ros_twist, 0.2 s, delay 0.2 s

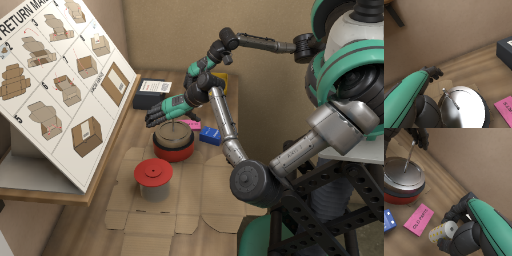R 454 -203 119, -1 1 -100, 96 29 -1, 25, tips 15 25 125, 24 64 126, 6 65 125, -10 42 57, -22 41 51. L 496 -10 127, 10 -26 -96, -97 -24 -3, 96, tips 15 31 112, 21 -124 112, 4 -124 113, -13 -125 110, -29 -121 89. Base. Camera 238 883 839, 17 -76 -62, -98 -22 0

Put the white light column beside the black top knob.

right_twist: {linear: {x: -0.013, y: -0.041, z: -0.101}, angular: {x: 0.00, y: 0.00, z: 0.00}}
right_gripper: {position: 0.010}
right_thumb: {thumb_x: 0.000, thumb_y: 0.000, thumb_z: 0.000}
right_index: {index_x: 0.000, index_y: 0.000, index_z: 0.000}
right_middle: {middle_x: 0.000, middle_y: 0.000, middle_z: 0.000}
right_ring: {ring_x: 0.001, ring_y: 0.006, ring_z: -0.003}
right_little: {little_x: 0.000, little_y: 0.000, little_z: 0.000}
left_twist: {linear: {x: 0.000, y: -0.003, z: -0.005}, angular: {x: 0.00, y: 0.00, z: 0.00}}
left_gripper: {position: 0.096}
left_thumb: {thumb_x: 0.000, thumb_y: 0.000, thumb_z: 0.000}
left_index: {index_x: 0.000, index_y: 0.000, index_z: 0.000}
left_middle: {middle_x: 0.000, middle_y: 0.000, middle_z: 0.000}
left_ring: {ring_x: 0.000, ring_y: 0.000, ring_z: 0.000}
left_little: {little_x: 0.000, little_y: 0.000, little_z: 0.000}
cmd_vel: {linear: {x: 0.000, y: 0.000}, angular: {z: 0.00}}
